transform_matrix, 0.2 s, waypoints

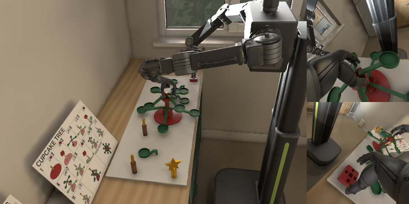R 400 -420 64, -1 0 -100, -8 100 0, 77, tips 13 -5 104, 20 84 105, 6 84 105, -8 34 56, -18 33 50. L 489 16 182, -11 9 -99, 71 71 -1, 47, tips 13 -10 104, 20 -70 106, 5 -70 105, -8 -34 52, -18 -33 47. Base. Camera 249 1221 991, 22 -79 -57, -97 -21 -8
right matrix: -0.997 -0.077 -0.006 0.400 -0.077 0.997 -0.001 -0.420 0.006 0.000 -1.000 0.064; gripper: 0.077; thumb: 0.013 -0.005 0.104; index: 0.020 0.084 0.105; middle: 0.006 0.084 0.105; ring: -0.008 0.034 0.056; little: -0.018 0.033 0.050
left matrix: -0.699 0.707 -0.110 0.489 0.701 0.707 0.092 0.016 0.143 -0.013 -0.990 0.182; gripper: 0.047; thumb: 0.013 -0.010 0.104; index: 0.020 -0.070 0.106; middle: 0.005 -0.070 0.105; ring: -0.008 -0.034 0.052; little: -0.018 -0.033 0.047
base: 0.000 0.000 0.000

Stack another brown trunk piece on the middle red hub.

right matrix: -0.997 -0.077 -0.006 0.400 -0.077 0.997 -0.001 -0.420 0.006 -0.001 -1.000 0.064; gripper: 0.076; thumb: 0.012 -0.005 0.104; middle: 0.005 0.084 0.105; little: -0.018 0.033 0.049
left matrix: -0.775 0.622 -0.111 0.503 0.619 0.782 0.067 0.032 0.128 -0.017 -0.992 0.208; gripper: 0.058; thumb: 0.012 -0.004 0.105; index: 0.020 -0.075 0.106; middle: 0.005 -0.075 0.105; ring: -0.009 -0.035 0.053; little: -0.017 -0.033 0.048
